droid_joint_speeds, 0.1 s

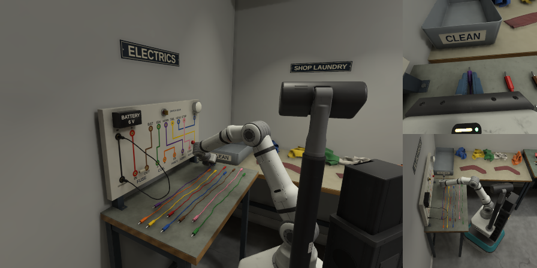R joints -21 26 93 -60 59 105, 684 65 15, 49 -61 -63, -78 -63 0, 10. Torso joints 231. Base. Camera -420 597 492, 90 -37 -23, -38 -93 0

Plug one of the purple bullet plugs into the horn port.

[-0.02, -0.18, 0.00, 0.06, -0.03, -0.26, 1.00, 0.000, 0.000, 0.000, 0.00]
